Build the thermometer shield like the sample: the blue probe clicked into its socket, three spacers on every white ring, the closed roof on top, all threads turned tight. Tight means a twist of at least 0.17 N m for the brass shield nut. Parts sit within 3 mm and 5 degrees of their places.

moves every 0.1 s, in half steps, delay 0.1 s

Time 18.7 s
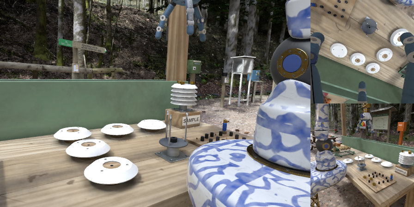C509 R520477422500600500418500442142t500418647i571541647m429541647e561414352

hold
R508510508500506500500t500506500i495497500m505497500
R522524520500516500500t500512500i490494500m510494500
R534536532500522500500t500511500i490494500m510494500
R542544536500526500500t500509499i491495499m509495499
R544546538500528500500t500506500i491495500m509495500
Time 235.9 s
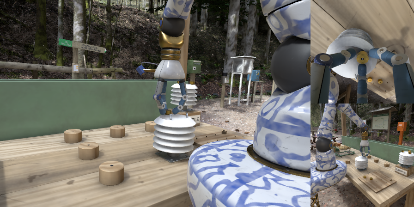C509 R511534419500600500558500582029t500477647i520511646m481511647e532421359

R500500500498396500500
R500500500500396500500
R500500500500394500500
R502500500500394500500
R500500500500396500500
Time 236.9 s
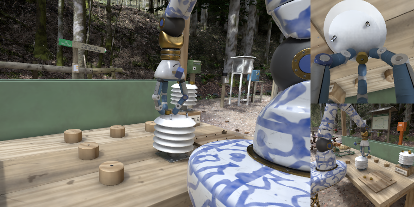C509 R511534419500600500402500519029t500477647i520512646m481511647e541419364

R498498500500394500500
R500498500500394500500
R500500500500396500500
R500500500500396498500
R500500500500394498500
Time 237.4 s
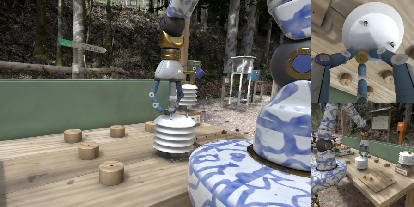C509 R511534419500600500431500427029t500477647i520512646m481511647e544419366

R500500500500402500500
R500500500500438502500
hold
hold
R500500500500500500500
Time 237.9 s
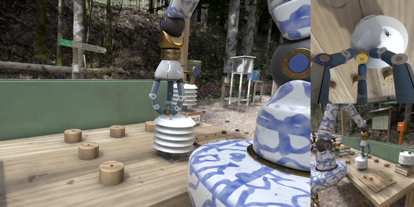C509 R511534419500600500482500402029t500477647i520512646m481511647e545419368

hold
Rt500504499i498499500m502499500
Rt500506499i496498500m504498500
hold
Rt500499500i496498500m504497500
Rt500499500i496498500m504497500
Ri501500500m504497500
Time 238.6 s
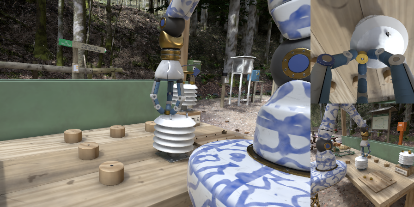C509 R511534419500600500482500402022t500480647i516510647m485508647e545419368

Rt500503499i497498498m503498498
Rt500507498i493496496m507496496
R502500500500508500500t500506498m506497496e492500494
R502498500500546500500
R500498500500586500500
R500500500500604500500m506495496
R500498500500606500500t500505498i492497497m507494496
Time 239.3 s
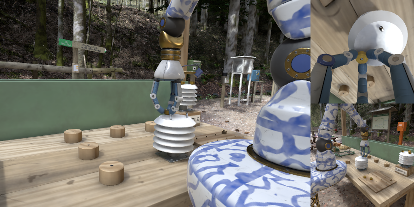C509 R511534419500600500450500413019t500482646i516508646m486509646e544419366

R500498500500606500500t500506497i491497496m508494495
R502498500498608500500t500507497i490497496m509494495
R502498500498608500500
R500498500500608500500m509493495
R500498498500608500500
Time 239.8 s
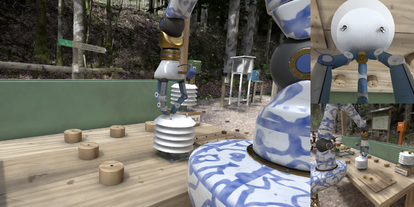C509 R511534419500600500400500497019t500483646i515509646m486509646e541419365

R500498498500608500500
R500498500500606500500
R502498500500608500500e484502488
R502498498500610500500
R500498498500608500500
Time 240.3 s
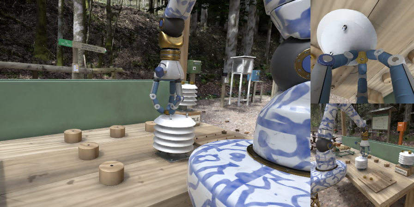C509 R511534419500600500445500584019t500483646i515509646m486509646e538420363

R500498500500608500500
R500498498500608500500
R500498498502608500500
R502498498502606500500i490497496m508493496
R500498498500608502500m509492495e478508482
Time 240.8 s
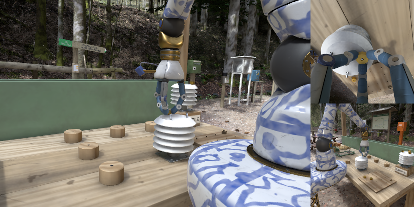C509 R511534419500600500543500590019t500483646i515509646m486509646e534421360

R500498500500608502500
R500498500500608500500
R500498498500608500500
R500498498500606500500
R500498498500606500500
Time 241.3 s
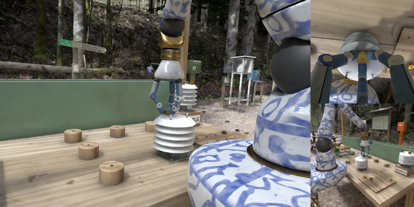C509 R511534419500600500600500510019t500483646i515510646m486509646e527423356

R500498500500608500500
R500498500500600500500e456522476
R500496500500562500500
hold
Rt500505498i494496497m506494497
